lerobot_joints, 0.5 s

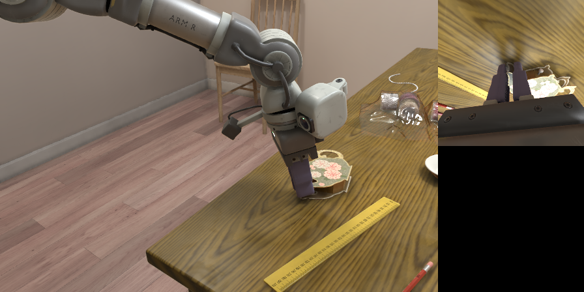R joints 29 81 -7 37 10 50 -6, 654 -371 27, 18 -10 -98, 47 88 0, 13. Torso joints 72. Camera 261 -762 391, 46 76 -46, 83 -55 -8
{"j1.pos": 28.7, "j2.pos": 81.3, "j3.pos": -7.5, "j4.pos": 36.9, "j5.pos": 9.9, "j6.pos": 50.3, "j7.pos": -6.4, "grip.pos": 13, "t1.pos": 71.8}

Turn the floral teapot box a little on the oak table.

{"j1.pos": 31.2, "j2.pos": 79.5, "j3.pos": -3.8, "j4.pos": 39.5, "j5.pos": 8.7, "j6.pos": 49.8, "j7.pos": -19.8, "grip.pos": 9, "t1.pos": 71.8}
